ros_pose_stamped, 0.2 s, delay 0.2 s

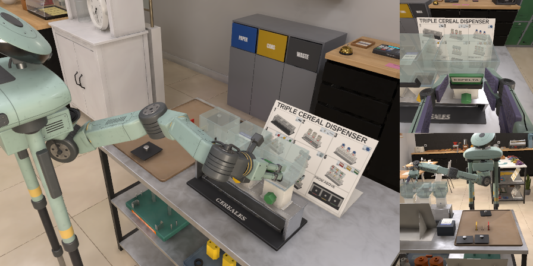R 561 -620 297, 86 0 -51, 0 -100 1, 62. Base. Camera -103 -1022 892, 58 61 -54, 72 -69 0
pose: {position: {x: 0.5611, y: -0.6199, z: 0.2967}, orientation: {x: 0.869, y: 0.002, z: 0.496, w: 0.002}}
gripper: {position: 0.0622}
base: {forward: 0.0000, left: 0.0000, turn_left: 0.000}

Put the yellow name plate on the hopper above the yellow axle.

pose: {position: {x: 0.5610, y: -0.6200, z: 0.2969}, orientation: {x: 0.869, y: 0.002, z: 0.495, w: 0.003}}
gripper: {position: 0.0719}
